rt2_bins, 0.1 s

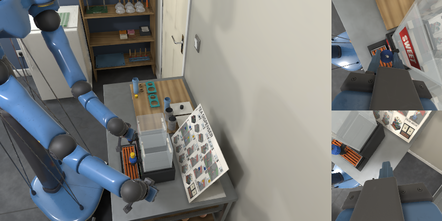R 684 -333 199, 24 52 -82, 91 -42 0, 0. L 508 -36 165, 10 49 -87, 98 -20 0, 34. Base. Camera 785 -861 1194, -8 71 -70, 99 14 3

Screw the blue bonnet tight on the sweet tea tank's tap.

0 128 128 128 128 128 128 255 128 128 128 128 127 102 184 128 128 128
